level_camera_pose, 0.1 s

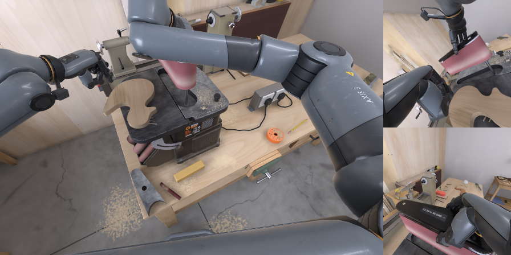R -61 301 550, -27 86 43, 85 1 52, 57, tips 17 11 124, 27 83 125, 6 86 124, -16 88 121. L -261 349 433, 20 91 37, -43 41 -80, 0, tips 23 -44 81, 24 -48 124, 6 -44 75, -13 -40 67. Base. Head -7 54. Camera 1579, 0 81 58, 100 0 0
R485575387473586543585501552057t500500500i500500500m500500500r500500500 L435587358520591537457541420000t500500500i500500500m500500500r500500500 B500500500 E500500

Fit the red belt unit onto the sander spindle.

R485579387472586543585501552042t506543488i498475496m500486497r499494500 L435587358520591537457542420000i500501499 E501500
